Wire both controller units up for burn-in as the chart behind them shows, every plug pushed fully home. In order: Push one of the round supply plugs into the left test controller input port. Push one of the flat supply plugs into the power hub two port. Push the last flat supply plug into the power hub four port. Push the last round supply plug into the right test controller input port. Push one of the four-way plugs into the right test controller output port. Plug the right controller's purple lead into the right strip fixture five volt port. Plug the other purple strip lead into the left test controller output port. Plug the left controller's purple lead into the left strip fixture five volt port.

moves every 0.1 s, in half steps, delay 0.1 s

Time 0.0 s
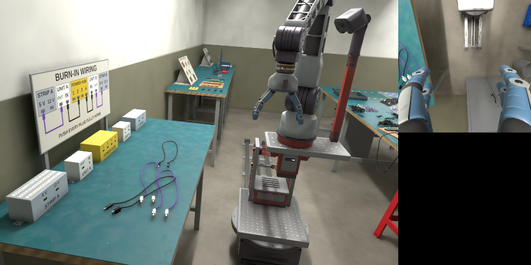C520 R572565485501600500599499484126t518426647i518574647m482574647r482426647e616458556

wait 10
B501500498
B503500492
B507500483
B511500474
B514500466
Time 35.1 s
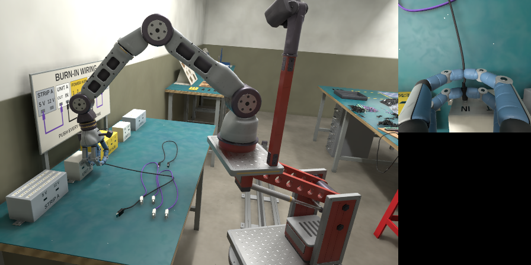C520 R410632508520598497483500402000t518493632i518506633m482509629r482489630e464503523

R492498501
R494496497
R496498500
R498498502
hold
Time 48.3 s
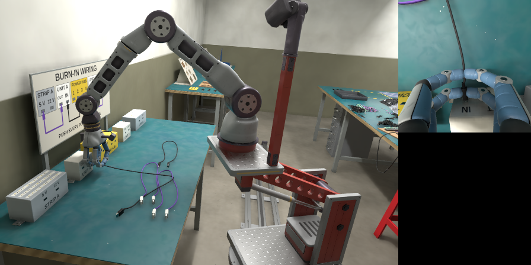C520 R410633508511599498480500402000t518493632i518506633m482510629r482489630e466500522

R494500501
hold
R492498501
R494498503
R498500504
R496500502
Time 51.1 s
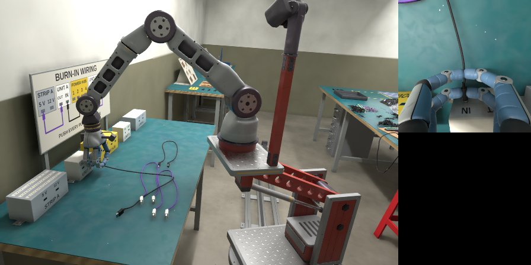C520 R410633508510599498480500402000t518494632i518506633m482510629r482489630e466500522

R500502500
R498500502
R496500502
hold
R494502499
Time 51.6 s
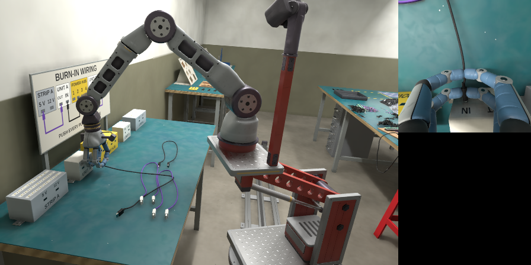C520 R410633508510599498480500402000t518494632i518506633m482510629r482489630e466500522

hold
R496502496
hold
R498502496
R500500496
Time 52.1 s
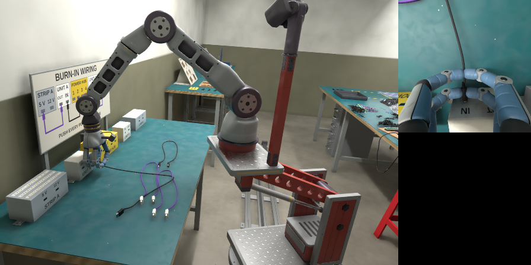C520 R410633508510599498480500402000t518494632i518506633m482509629r482489630e466500522

R500498498
R498498500
R496500500
R494500499
R492500501
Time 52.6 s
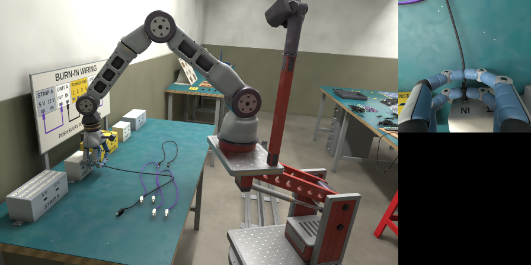C520 R410633508510599498480500402000t518494632i518506633m482509629r482489630e466500522

R492500499
R494500495
R497496494
R496498498
R496500502
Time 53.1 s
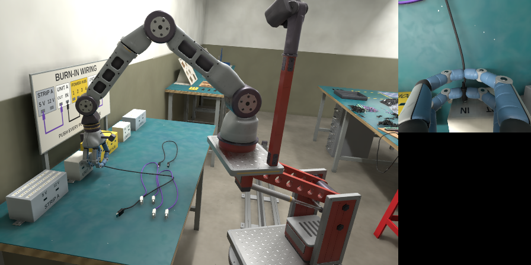C520 R410633508510599498480500402000t518494632i518506633m482509629r482489630e466500522

hold
R494500501
hold
R492498499
R494496497
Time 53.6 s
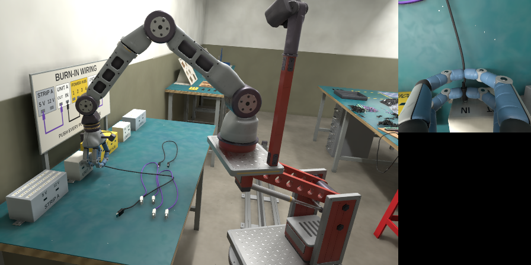C520 R410633508511599498480500402000t518494632i518506633m482509629r482489630e466500522

R496494496
hold
R498496498
R498498500
hold
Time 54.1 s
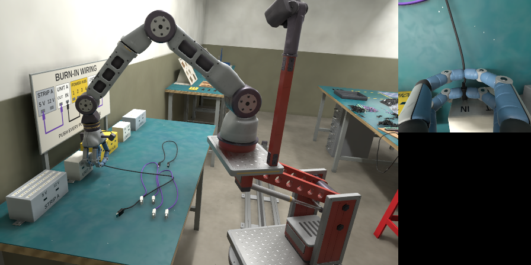C520 R410632508511599498480500402000t518494632i518506633m482509629r482489630e466500522

R496498500
R494498501
hold
R492498499
R494496499
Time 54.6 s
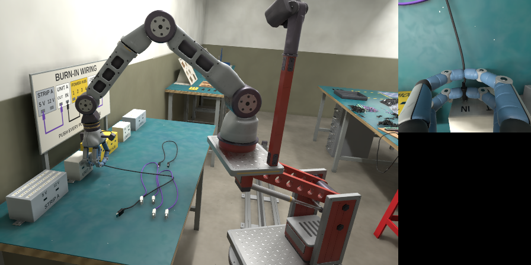C520 R410632508511599498480500402000t518494632i518506633m482509629r482489630e466500522

R496496502
R498496502
hold
R500496502
R500496504
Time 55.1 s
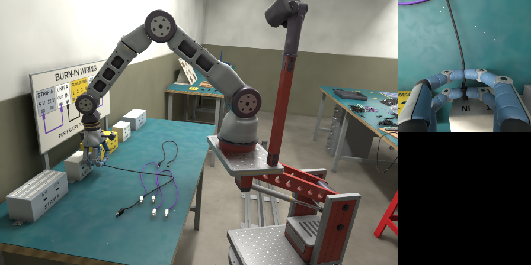C520 R410632508511599498480500402000t518494632i518506633m482510630r482489630e466500522

R498498504
R494498501m500475481
hold
R492498499
hold
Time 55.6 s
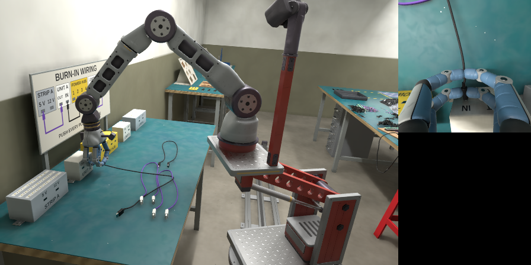C520 R410632508511599498480500402000t518494632i518506633m482510630r482489630e466500522

hold
R494498501
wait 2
R496498500
R496498502
R498498504
R499500506
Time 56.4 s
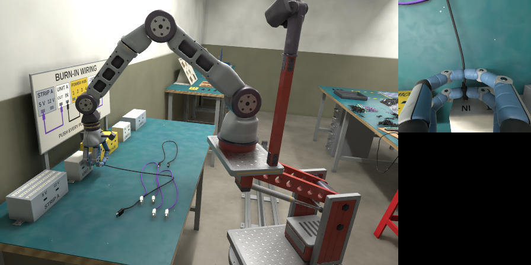C520 R410632508511599498480500402000t518494632i518506633m482510630r482489630e466500522

hold
R502500504
R502500502
R498500500
R496500500
R494500501
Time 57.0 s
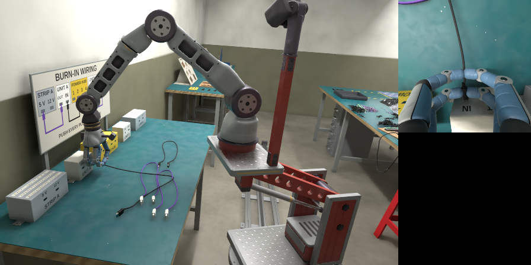C520 R410632508511599498481500402000t518494632i518506633m482510630r482490630e466500522

R492500503
R494500503
R497502506
hold
R499504506
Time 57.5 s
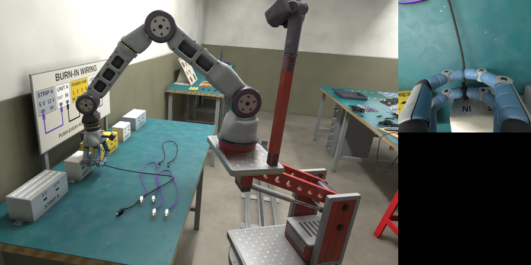C520 R410632508511599498480500402000t518494632i518506633m482510630r482490630e466500522

R502504504
R500502502
R498500500
R496500500
hold
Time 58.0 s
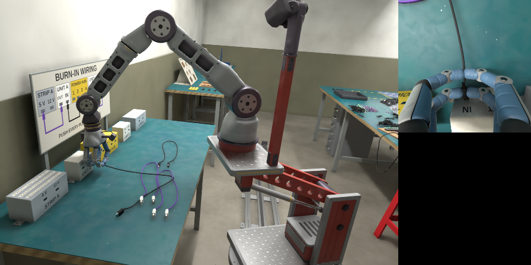C520 R410633509510599498481500402000t518494632i518506633m482510629r482490630e466500522

R494500501
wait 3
R494500501
R492500499
R490500499498502500500
R486500501
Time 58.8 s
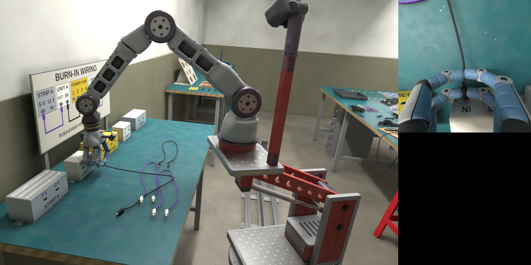C520 R410633508511599498480500402000t518494632i518506633m482510629r482489630e466500522

R484500502
R482500502
hold
hold
R494500501
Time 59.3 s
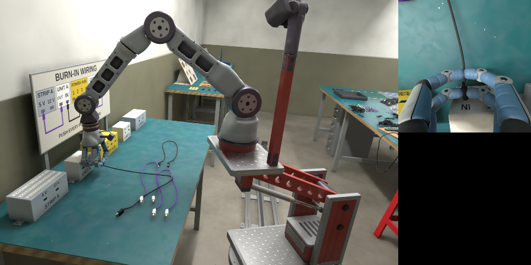C520 R409633508511599498480500402000t518494632i518506633m482510629r482490630e465501522

R498500500
R500500500
hold
hold
R496500502t500517485i500472475m500478484r500523483
Rt500507492i500486487m500488493r500513492
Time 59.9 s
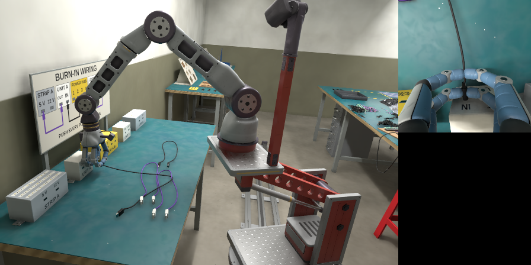C520 R409633508510599498480500402000t518494632i518506633m482510629r482490630e466501523

R494500501t500495497i500504495m500501499r500499499
Rt500491499i500510497m500506501r500494501
R496500500t500490500i500512498m500507501r500494500
R498496500t500494501i500509501m500506501r500494500
R500488500i500503501m500505501r500498500
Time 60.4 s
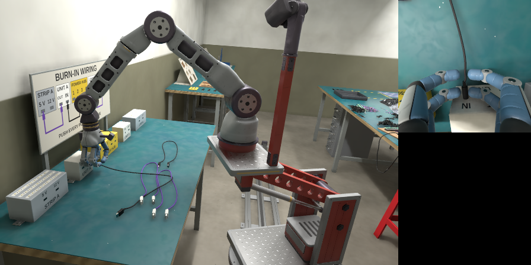C520 R408632508510599498480500402015t518484630i518515630m482515630r482484630e466501523

R504480498m500504501
R508472497
R514468497m500500501
R514474499m500498500
R510482499
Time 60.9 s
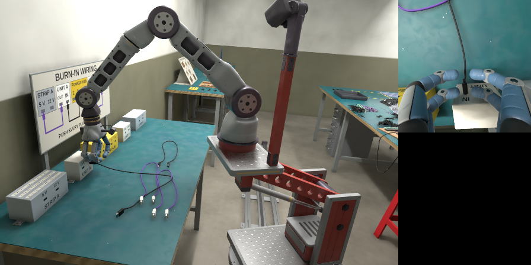C520 R410626508510599497480500402017t518483630i518516631m482519631r482483630e469496523

R506492499m500498499
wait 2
R500500500t500500501r500500501
Rt500494506i500507506m500506506r500494506
Rt500478515i500524516m500524516r500477516
Rt500458517i500544517m500544517r500456517
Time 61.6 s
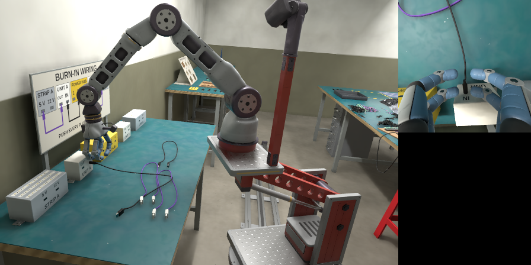C520 R411624508510599497480500402025t518480634i518520634m482520634r482480634e471494523

Rt500453509i500548509m500549509r500452509
Rr500466500
Rt500483497i500517497m500516497
hold
Rm500502499
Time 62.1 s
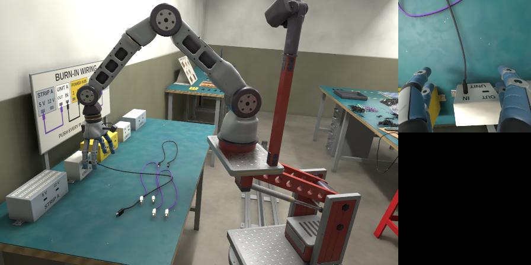C520 R411624508511599497480500402126t518427647i518572647m482573647r482428647e471494523

R502498500t500505500i500499500m500499500r500501500
R516482498t500510500i500495500m500495500r500505500
R533466493500498500500t500512500i500491500m500492500r500508500
R547458489500488500500t500510500i500490500m500490500r500510500
R552462487500476500500t500507500i500490500m500490500r500510500
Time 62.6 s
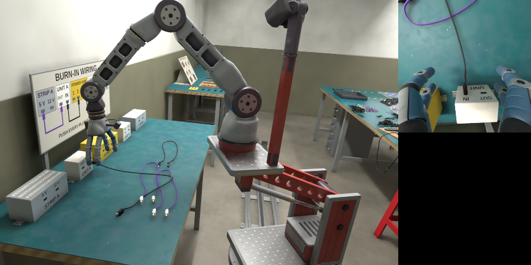C520 R416619507510599498481500402113t518438647i518566647m482567647r482434647e474491523

R548472487500464500500t500505500i500490500m500489500r500511500
R540486486502456500500t500504500i500489500m500489500r500511500
R534496485502454500500t500504500i500489500m500489500r500511500
R532500485500454498500t500506500i500489500m500489500r500511500
R529500489500456498500t500507500i500489500m500489500r500511500
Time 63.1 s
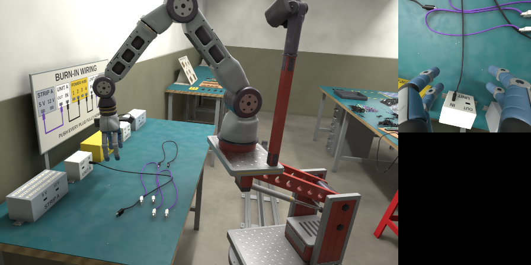C520 R428614503510600502518500402088t518446647i518550647m482550647r482450647e484483520

R529498487500456500500t500508500i500489500m500489500r500511500
R529500487500454500500t500508500i500489500m500489500r500511500
R527502487500454500500t500508500i500488500m500488500r500512500
R528500485500454500500t500508500i500488500m500488500r500512500
R528500485500454500500t500509500i500488500m500488500r500512500
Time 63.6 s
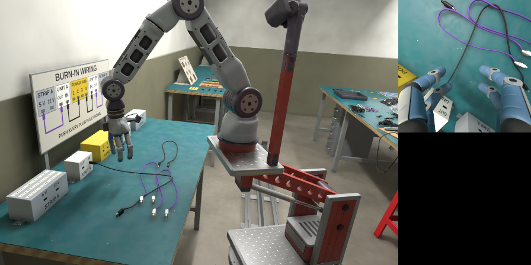C520 R435614500508600506557500418059t518458647i518533647m482533647r482467647e488480517

R528500485500454498500t500510500i500488500m500488500r500512500
R525500486500456498500t500510500i500494500m500494500r500506500
R524500484500456500500t500511500i500494500m500494500r500506500
R526500482500454500500t500511500i500496500m500496500
R526500482500454500500t500505500i500498499m500498499r500502499
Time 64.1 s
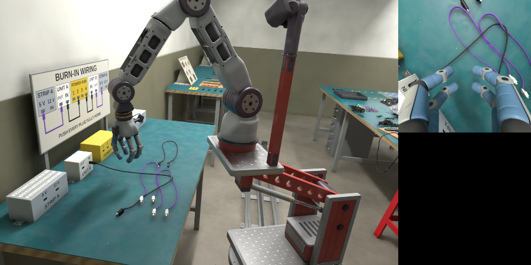C520 R442614496505599509586500449030t518474647i518521647m482520647r482480647e493478514

R526500484498454500500t500507497i500486495m500486495r500513495
R526502482498456500500t500501500i500499500m500499500r500501500
R528508481500456500500i500500501m500500501r500500501
R532524479500456500500t500507498i500493497m500493497r500508497
R534538477500460500500t500500501i500503501m500503501r500497501
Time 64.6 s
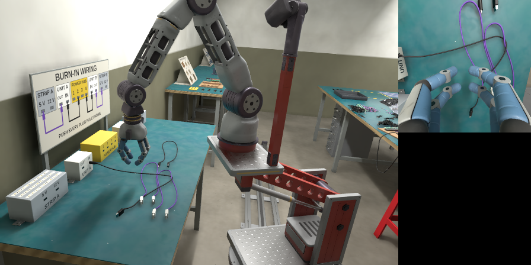C520 R449615491501600510599500485019t518480646i518515646m482515646r482485646e497476511

R534550477500470500500t500499500i500502500m500502500r500498500
R532556481500480500500t500498501i500507502m500507502r500493502
R523548486500488500500i500503501
R517534490498494500500m500502501
R509518495498496500500
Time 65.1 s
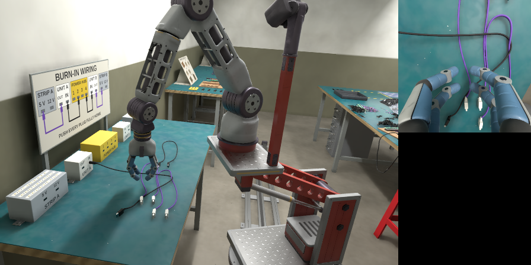C520 R458629486499599510599500511020t518482646i518517646m482517646r482483646e494481503

hold
R500500500
hold
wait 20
R500500496
R502502478504500500500
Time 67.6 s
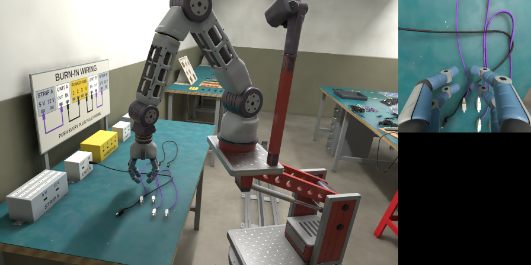C520 R458630485499600509599500512020t518482646i518518647m482518647r482483646e493482502

R502504456506500501500
R504504440506500501500
R504504436506500501500
R504510438506500501500
R503518446506500501500
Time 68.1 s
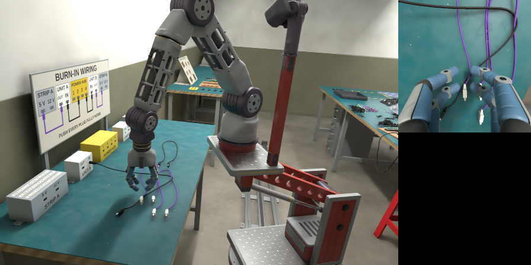C520 R459631474498599514599500512020t518482646i518518647m482518647r482483646e494485494

R503526466
R501528486
R498518498
hold
hold
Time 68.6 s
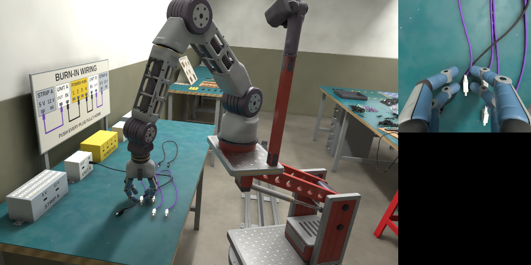C520 R460637466498599517599500512020t518482646i518518647m482518647r482483646e493491486

hold
Rt500502501i500497500m500496500r500503501
Rt500504501i500495500m500495500r500504501
Rt500504500i500495500m500495500r500505500
Rt500506500i500495500m500495500r500506500
Rt500506500i500495500m500494500r500506500
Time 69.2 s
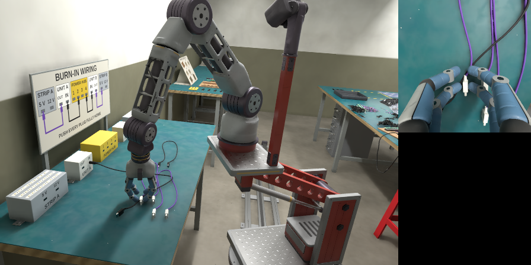C520 R460636466498599517599500512011t518486647i518513647m482513647r482487647e493491486

Rt500505500i500495500m500494500r500506500
Rt500505500i500495500m500499499r500501499
R500502500t500505500i500495500
Rt500503498i500495497m500491496r500509496
Rt500511493i500483490m500477490r500523490
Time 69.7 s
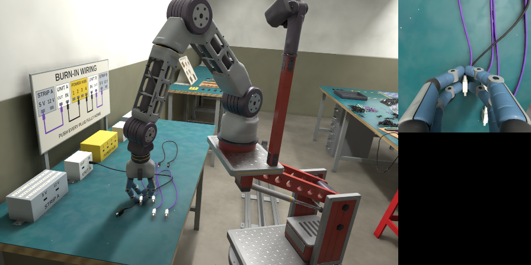C520 R460637466498599517599500512000t518493647i518507647m482512647r482489647e493491486

Rt500514491i500478487m500473487r500527487
Rt500507497i500489495m500483493r500517493
Rt500499500i500499500m500492498r500507498
R498486500
R492464497500502500500i500499499m500492497
R471456493500510500500i500499499r500508497
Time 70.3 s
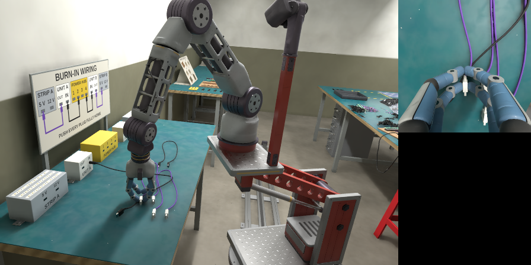C520 R460636466498599517599500512000t518493646i518506646m482511648r482490647e493490487

R439466484500518500500
R420480476502524500500
R417488468502524500500t500512494i500483491m500477488r500523488
R422494452500520500500t500522487i500469480m500463476r500537476
R436500435500514500500t500524484i500467475m500459471r500541471
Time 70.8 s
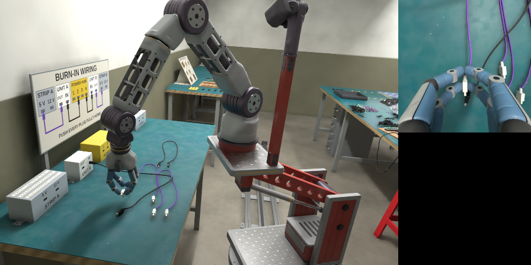C520 R444628461501598517600500496000t518493645i518505645m482511647r482490647e489492489

R450502421500510502500t500517489i500476484m500467480r500533480
R454502415500508502500t500510494i500485491m500476487r500524487
R454502415500506502500t500503498i500495497m500485494r500515494
R456504415500506500500t500497501i500503501m500493498r500507498
R456502415498508500500
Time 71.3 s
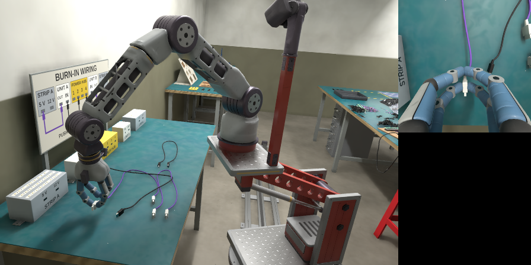C520 R429628441502598517599500486000t518494644i518505644m482511647r482490647e483506479

R454504415498508502500m500492497r500508497
R463514430500502502500t500505497i500493497m500485493r500515493
R474534453500496500500t500517491i500477486m500469482r500530482
R486542481498494500500t500526483i500466474m500457469r500543468
R496536500498494500500t500520488i500473482m500463476r500537476
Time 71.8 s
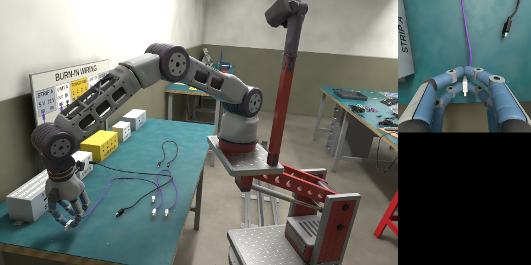C520 R420630422503598517599500483000t518493644i518505644m482511647r482490647e478526469

R501520508500494502500t500512493i500482489m500471484r500528484
R501510506t500505497i500492496m500480491r500519491
Rt500498500i500502500m500490496r500510496
Rt500496501i500504502m500493498r500507498
Rm500492497
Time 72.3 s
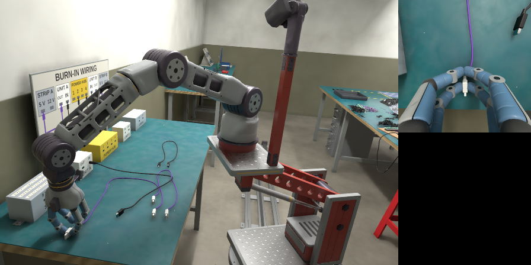C520 R419637422502598517599500487000t518493644i518505644m482511647r482490647e477528469

Rt500504498i500494497m500483493r500517493
Rt500517491i500477486m500468482r500532481
Rt500526484i500465474m500456468r500544468
Rt500519489i500474482m500462475r500538475
Rt500512494i500482490m500470483r500530483
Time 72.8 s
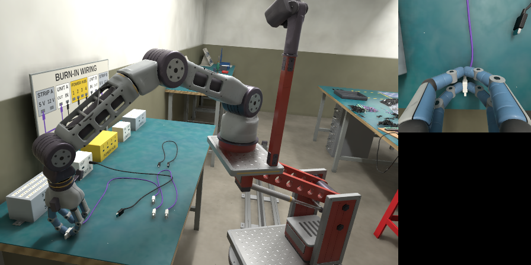C520 R419637422502599517599500487000t518494643i518504643m482510647r482491647e477528469

Rt500505497i500492496m500479490r500521490
Rt500498501i500502501m500489496r500511496
Rt500495501i500505502m500493497r500507497
hold
Rt500503498i500495498m500485493r500515493
Rt500517492i500478488m500469483r500530483
Rt500526485i500465475m500457470r500543469
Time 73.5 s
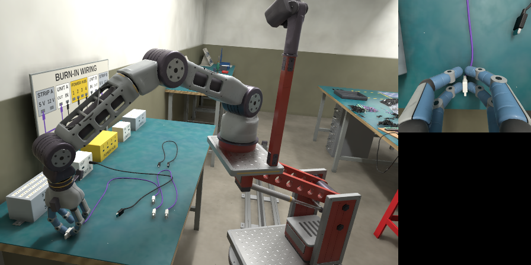C520 R419637422502599517599500487001t518490644i518508644m482511647r482490647e477528469

Rt500521487i500471479m500459472r500541472
Rt501514492i500479486m500467480r500533480
Rt501507496i500488493m500476487r500524487
Rt501500500i500497499m500485494r500515494
Rt500494502i500505503m500493498r500507498
Ri500505502
Rm500492497r500508497
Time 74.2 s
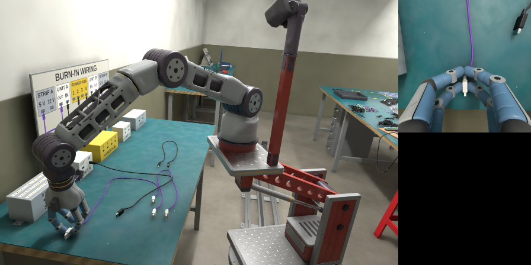C520 R419637422502599517599500487000t519492644i518506644m482511647r482490648e477528469

Rt500508496i500489494m500480490r500520490
Rt500521489i500472483m500465479r500535478
Rt500527484i500465474m500456468r500544467
Rt500519489i500473482m500462474r500538474
Rt500512493i500482489m500470482r500530482
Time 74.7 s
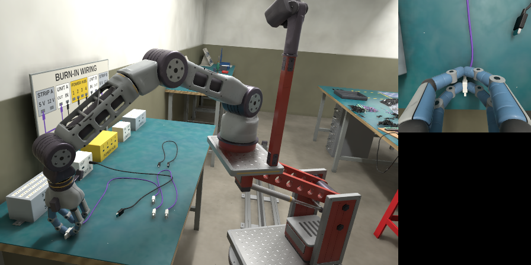C520 R419637422502599517599500487000t519494642i518504642m482510647r482491647e477528469

Rt500505497i500491495m500479489r500522489
Rt500498500i500500501m500488495r500512495
Rt500495502i500505503m500493498r500507498
Rr500507497
Rt500499500i500502500m500490496r500510496
Rt500513494i500483490m500474486r500526486
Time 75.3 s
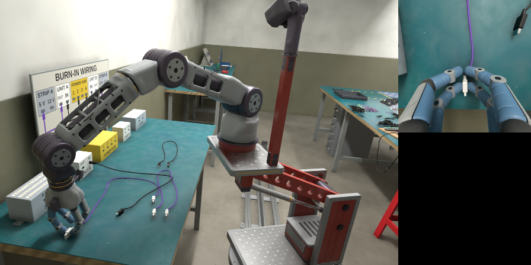C520 R419636422502599517599500487002t519490644i518508645m482511648r482489648e477528469

Rt500524486i500468478m500460473r500539473
Rt500524485i500468476m500457468r500543468
Rt500516490i500476485m500464477r500536477
Rt500509495i500485492m500472485r500528485
Rt500502499i500494498m500482492r500519492
Rt500495502i500504503m500491497r500509497
Rt500495502i500506503m500493498r500508498
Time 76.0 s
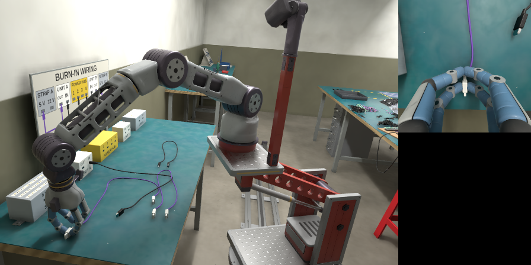C520 R419637422502598517599500487000t519494642i518504643m482510647r482490647e477528469

Rr500508497
Rt500505498i500494497m500484493r500517493
Rt500518491i500476485m500468481r500532481
Rt500527483i500464472m500456467r500544467
Rt500522486i500470478m500459470r500541470
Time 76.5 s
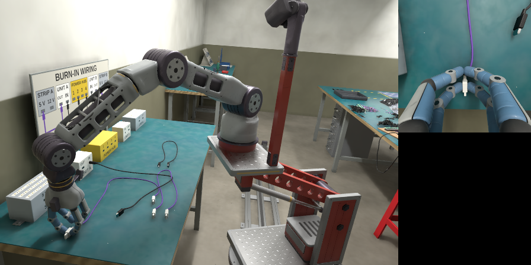C520 R419637422502599517599500487000t519493643i518504643m482510647r482490647e477528469

Rt500514492i500479487m500467480r500534479
Rt500507496i500488494m500475487r500525487
Rt500501499i500497499m500484493r500516493
Rt500495502i500506503m500493497r500507497
Rt500495502m500493497
Rr500508497
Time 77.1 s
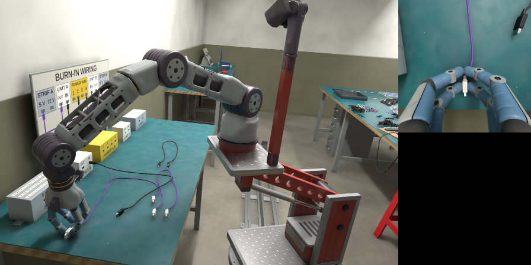C520 R419637422502599517599500487000t519491644i518507644m482511647r482490647e477528469

Rt500511495i500485492m500475488r500525488
Rt500523487i500469479m500462475r500538475
Rt500526484i500466474m500457468r500543468
Rt500518490i500475484m500463477r500537476
Rt500510494i500484491m500472484r500529484
Rt500504498i500493497m500481491r500520491
Rt500497501i500503502m500490497r500510496
Rt500495502i500506503m500493498r500507497
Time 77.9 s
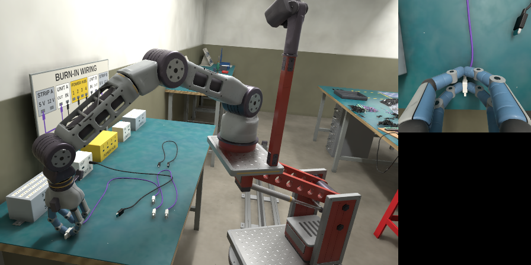C520 R419637422502598517599500487000t519494643i518504642m482510647r482490647e477528469

hold
Rt500507497i500490495m500480490r500520490
Rt500520490i500473483m500465479r500535479
Rt500524487i500468478m500460473r500540473
Rt500513492i500480487m500470481r500530481
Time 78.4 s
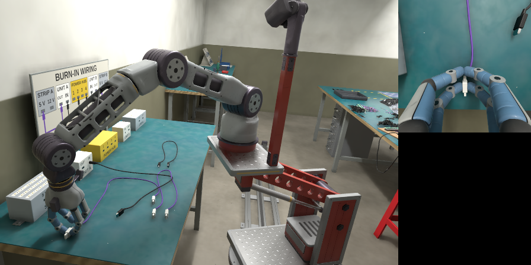C520 R419637422502598517599500487000t519494643i518504643m482510647r482490647e477528469

Rt500497500i500500499m500490494r500510494
Rt500485503i500515504m500505499r500495499
Rt500485503i500517505m500507500r500493500
Rt500489503i500514504m500507501r500493501
Rt500497501i500505501
